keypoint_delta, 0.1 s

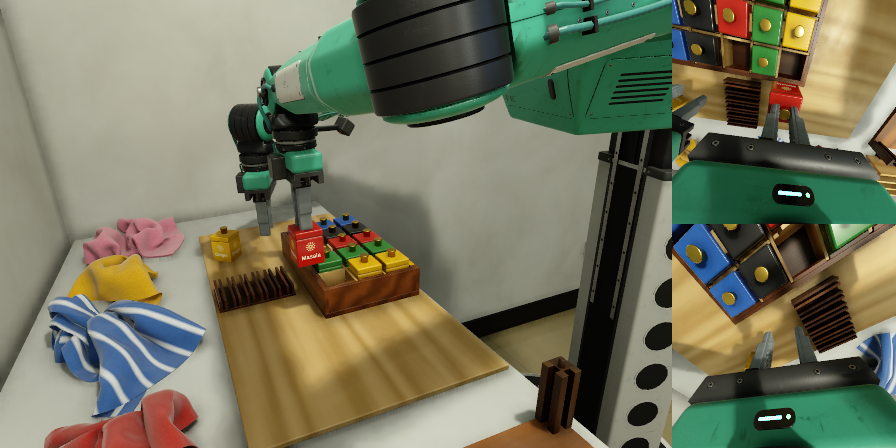R -161 313 833, 1 100 0, 1 0 -100, 32. L -69 248 680, 0 100 0, 36 0 -93, 15. Base. Camera 1187, -2 35 93, 100 6 0

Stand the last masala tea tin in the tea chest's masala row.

R455500533508500500494501501 L504500553495500515506500487 B500500500
